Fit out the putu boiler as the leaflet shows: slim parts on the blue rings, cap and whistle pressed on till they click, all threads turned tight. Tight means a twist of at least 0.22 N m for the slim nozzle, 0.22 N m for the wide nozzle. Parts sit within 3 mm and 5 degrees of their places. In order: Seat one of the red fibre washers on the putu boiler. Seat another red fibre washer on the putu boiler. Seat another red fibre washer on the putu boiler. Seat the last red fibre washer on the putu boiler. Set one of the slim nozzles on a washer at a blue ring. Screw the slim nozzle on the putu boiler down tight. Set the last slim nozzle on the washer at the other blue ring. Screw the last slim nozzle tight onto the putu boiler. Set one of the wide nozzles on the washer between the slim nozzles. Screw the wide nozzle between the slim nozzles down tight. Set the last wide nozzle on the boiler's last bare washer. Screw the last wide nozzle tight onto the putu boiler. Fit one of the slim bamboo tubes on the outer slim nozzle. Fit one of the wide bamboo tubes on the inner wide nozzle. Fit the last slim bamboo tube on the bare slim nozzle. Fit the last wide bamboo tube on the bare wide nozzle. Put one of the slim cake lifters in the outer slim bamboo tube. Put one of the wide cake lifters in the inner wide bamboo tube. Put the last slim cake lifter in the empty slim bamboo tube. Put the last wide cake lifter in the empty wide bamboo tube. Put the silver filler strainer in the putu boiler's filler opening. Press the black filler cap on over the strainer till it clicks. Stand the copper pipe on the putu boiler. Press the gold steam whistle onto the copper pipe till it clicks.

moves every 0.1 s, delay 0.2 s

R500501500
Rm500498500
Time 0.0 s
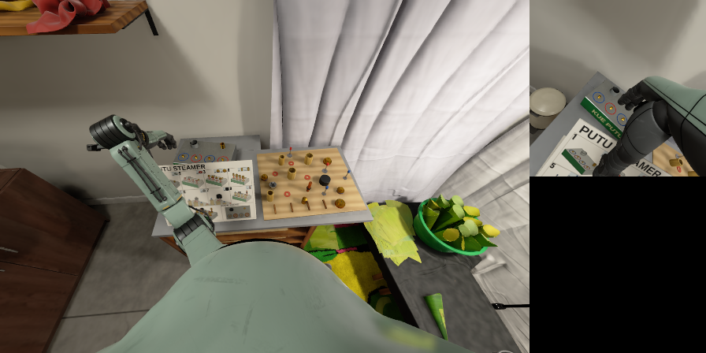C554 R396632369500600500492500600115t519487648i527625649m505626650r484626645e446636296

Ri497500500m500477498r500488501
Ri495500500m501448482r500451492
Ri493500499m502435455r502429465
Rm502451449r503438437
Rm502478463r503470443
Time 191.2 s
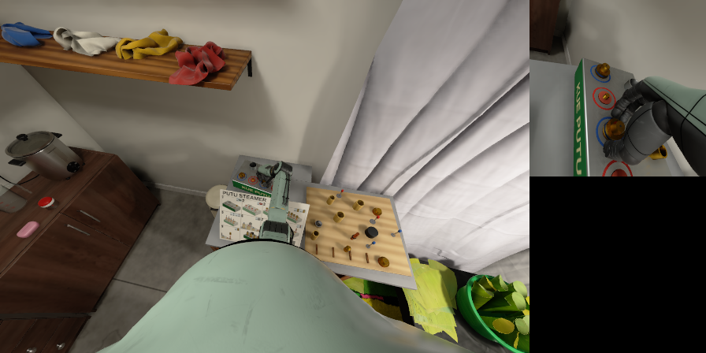C554 R502722405500600501435499576044t519524648i531588650m508588650r487549580e517648302

R501501501499483501500
R502502501499495501500
hold
R501501501
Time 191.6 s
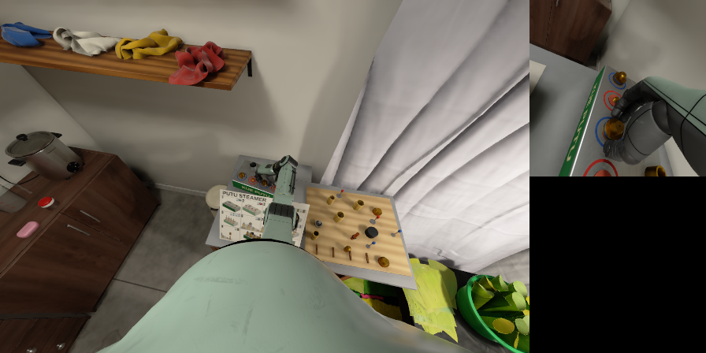C554 R502722404500600501417500556044t519524648i531588650m508588650r487549580e520641311

hold
hold
Rt500502500i500496500m500497500
R501502501500501500500t500504500i500495500m500495500
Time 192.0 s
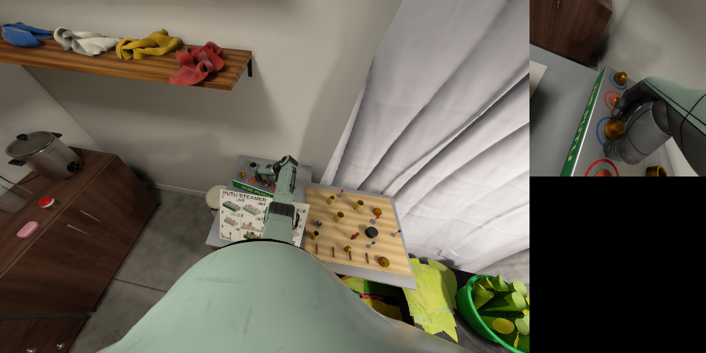C553 R502722405500600500417500556044t519524648i531588650m508588650r487549580e520640312

R501502501500502500500i500495500
Rt500503500i500495500m500495500
R502502501500502500500t500503500i500495500m500495500
R502503501500503500500i500498500
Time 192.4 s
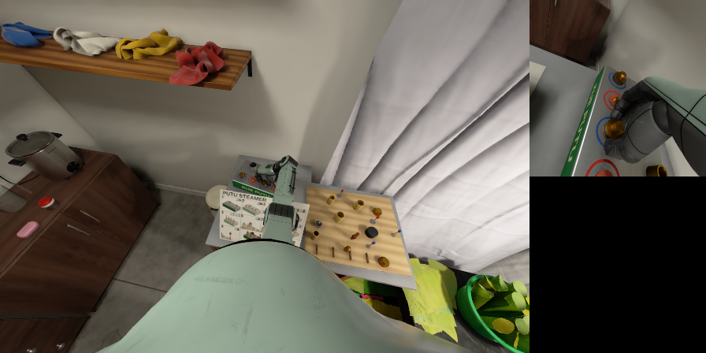C553 R502722405500600500418500558036t519528648i531583650m508583650r487549580e520641311

R501503501499505500500t500499501m499500500
R501502501499509500500t501504499i499496499m500498499r500500499
R502502501500518500500t502511498i499493498m500495498r500500496
R501502500501527500500t502515497i499492498m500493498
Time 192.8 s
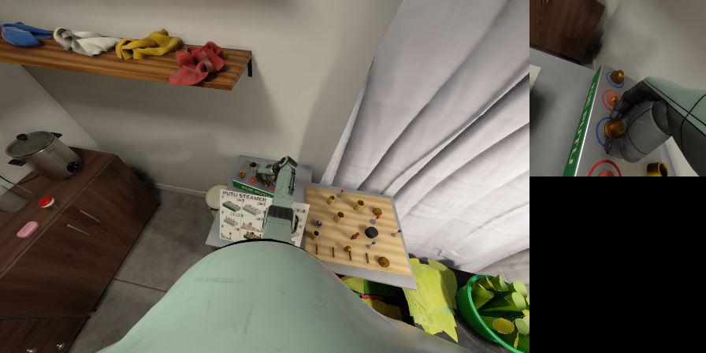C554 R502722405500600500423500563035t519528649i531581650m508581650r487549580e519642309

R500502500501529500500i499492498r500500496
R500502500500527500500t502515497i499491498m499493498r500500497
R501502501500526500500r500500497
R501502501500526500500t503514497m500493498r500500497
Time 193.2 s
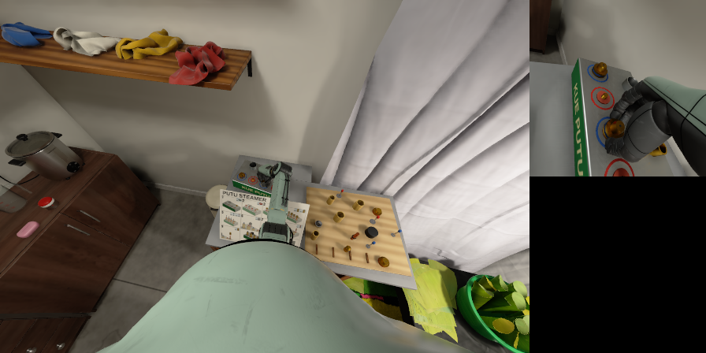C553 R502722405500600500453500588031t518530648i531580650m508580650r487549575e515651298

R500502500500526500500r500501497
R500502500500525499500
R500502501500525499500r500501497
R500502501500525500500
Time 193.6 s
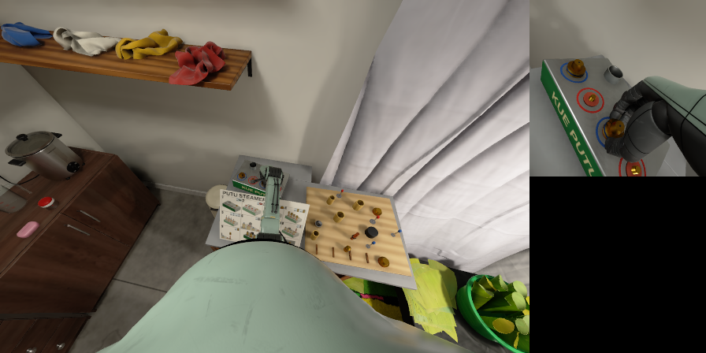C554 R502722405499600500491500600031t518530648i531580650m508579650r487549571e510655291

R500502501500525500500t503515497r500501497
R500502501500525499500
R499502501500526499500
R499502501500527500500
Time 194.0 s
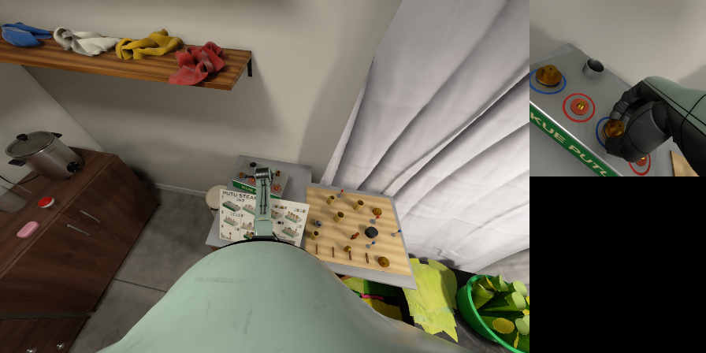C553 R502722405499600500534500594031t518530648i531580650m508579650r487551568e505656290

R500502501499528500500
R500502502499530499500
R499502502499531499500
R499502502499529500500
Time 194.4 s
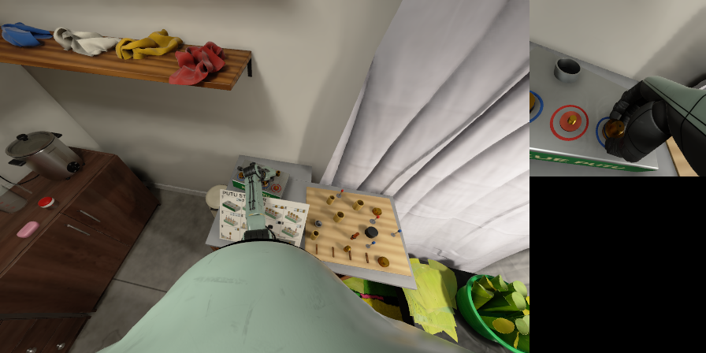C553 R502722405499600501567500574031t518530648i531580650m508579650r487551568e502654294

R500502502499527500500t505515497r500501500
R500502502499526500500
R499502502499520500500
R500502502499510500500
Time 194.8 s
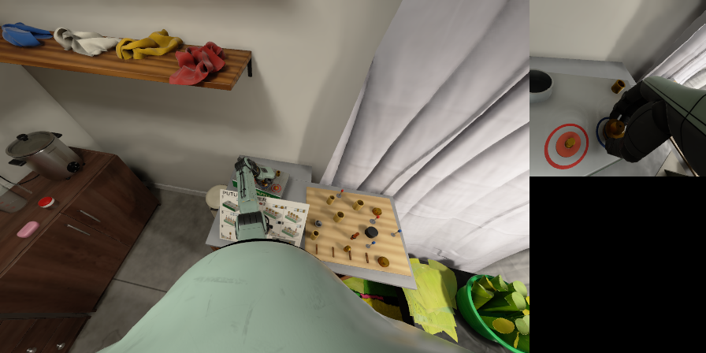C553 R502722405500600501592500538031t518529648i531579650m508579649r487551568e496646306

hold
hold
R500502502499499500500t505512497i499494498m500495498
R500502502499498500500t502505499i500498499m500498499
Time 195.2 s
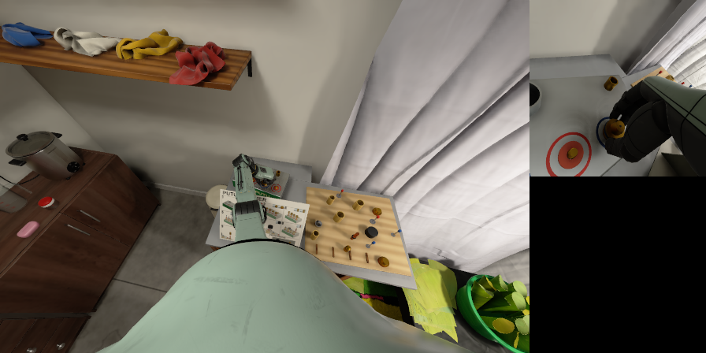C553 R502722405500600501597500525031t518530648i531579650m508579650r487552568e494640313

R500502502500497500500t500499500i500501500m500501500
R500501502500496500500
R500501501500493500500t500499500i500501500m500501500
R500502501499487500500t500499500i500501500m500501500
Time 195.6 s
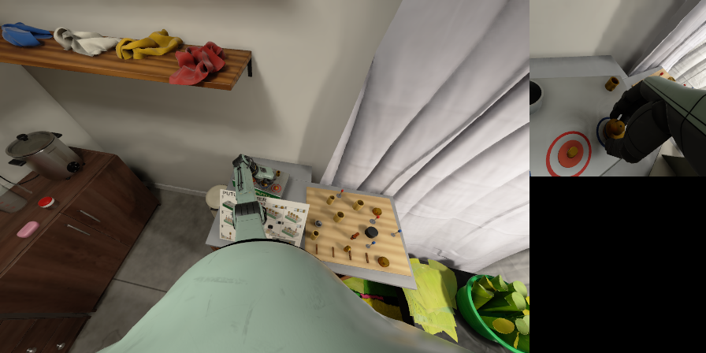C553 R502722405500600501596499529034t517528648i531581650m508581650r487552568e494641311

R501502500499479500500t500498500i500503500m500502500
R501501499500472501500t501495500i500507500m500506500r500499503
R501501499500469501500m500507500r500499506
R501501499500469500500t502498500i500504500r500499506
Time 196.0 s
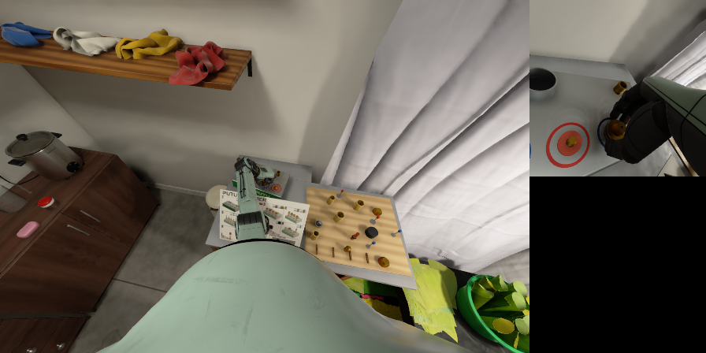C554 R502722405500600500583500556039t518526648i531584650m508584650r487551568e498649301

R502502500501470500500m500501500r500499507
R502503500501471501500r500499506
R502502500500473501500r500498505
R502501500500475501500
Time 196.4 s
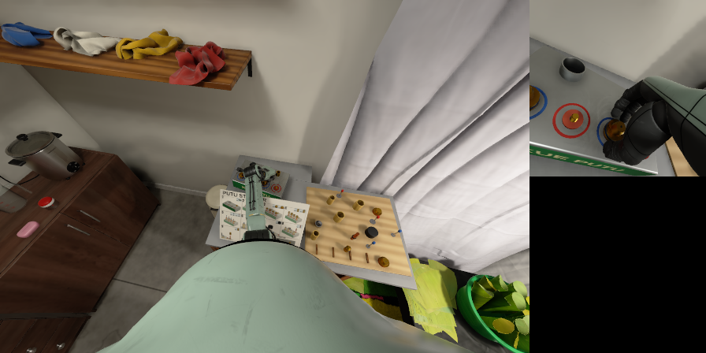C554 R502722405500600500548499588046t519524648i531588650m508589650r487550577e503655291

R501502500500475501500
R501502500500475501500
R502502500500475500500
R502502500500475500500
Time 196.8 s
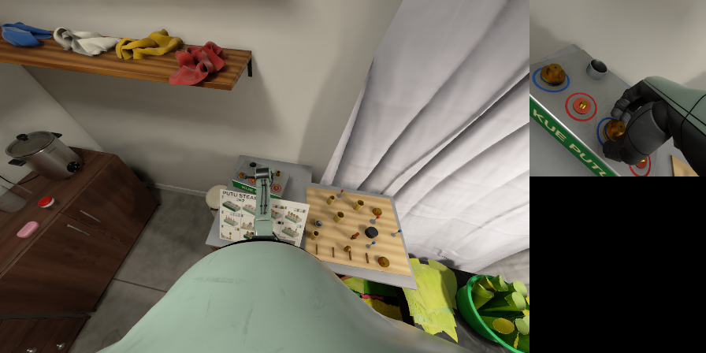C554 R501722405500600501511499599045t519524648i531588650m508588650r487548579e507656289

R502502500499475501500
R502502500499475501500
R502502500499475501500
R502501501499474501500
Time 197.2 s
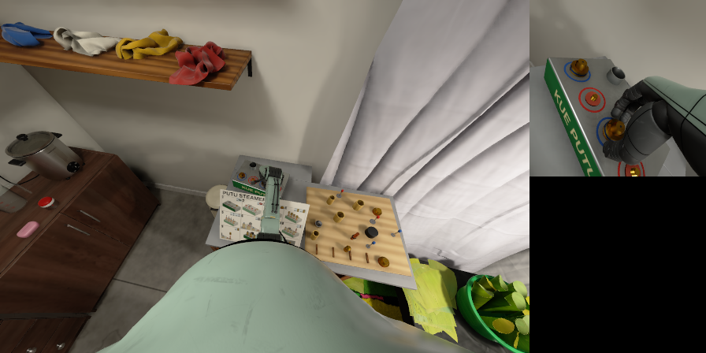C553 R502722405501600501477500597045t519524648i531588650m508588650r487548579e511655291

R502502501499473501500
R502502501499472501500
R501502501499471501500
R502501501499472501500
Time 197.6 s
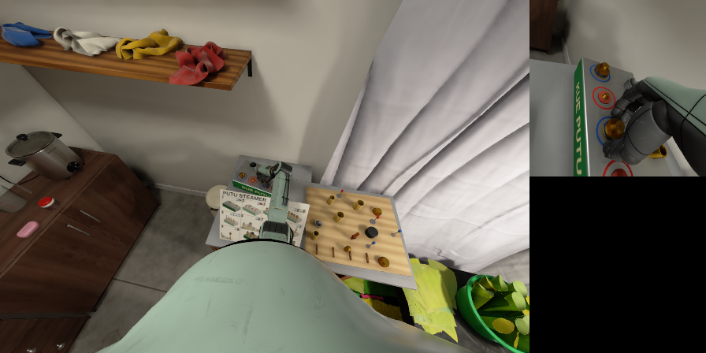C553 R502722405500600500440500580045t519524648i531588650m508588650r487548579e515651299

R501501501499482501500
hold
R501502500500499500500
hold
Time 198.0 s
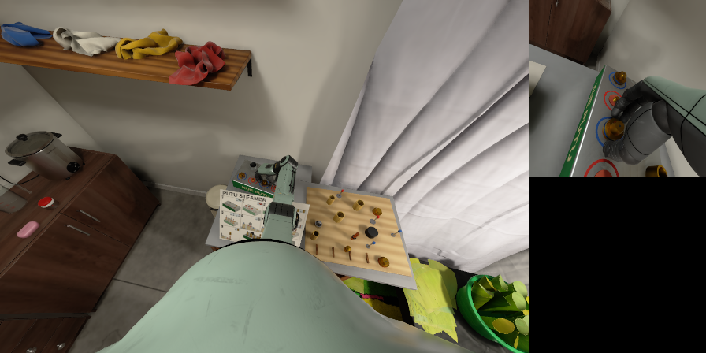C554 R502722404500600500417500556045t519524648i531588650m508588650r487548579e520640311

hold
Rt500501500i499498500m500499500
R502503502499501500500t500504500i499495500m500495500
R502503501499502500500i500495500
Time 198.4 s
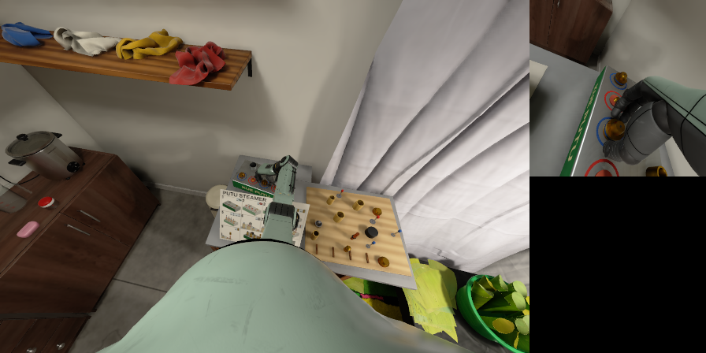C554 R502722405500600500417500556045t519524648i531588650m508588650r487548579e520641311

R501502501500502500500t500504500i500495500m500495500
R501502501500502500500t500503500i500495500m500495500
R501502501500503500500t500503500i500495500m500495500
R501502501500505500500t500499500i500499500m500498500
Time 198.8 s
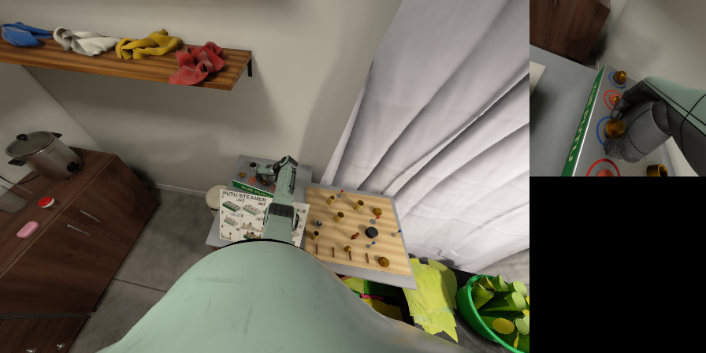C553 R502722405500600500419500559035t519528648i531582650m508582650r487548579e520641311

R501502501500509500500t501505499i500498499m500498499
R502502501500518500500t501511498i499496499m500496498r500500497
R501502500500526500500t502516497i499493498m500494497r500500496
R501502501501528500500t501514497m500493497
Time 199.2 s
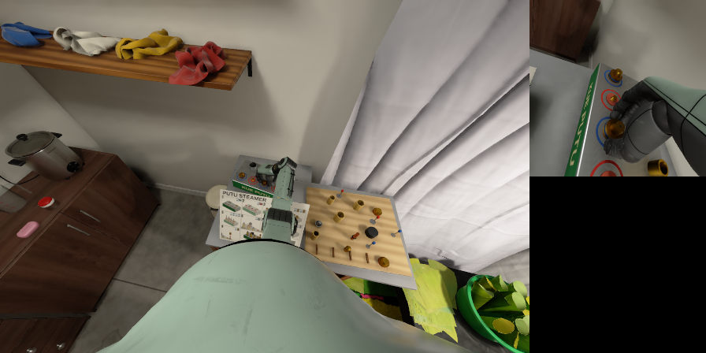C554 R502722404500600500427500568034t519528648i531581650m508581650r487548579e519644307

R501502501501528500500t501514497i499492498m500492497r500500497
R501502501500527500500r500500497
R501502501500526500500t502514497r500500497
R501502501500525500500r500501497
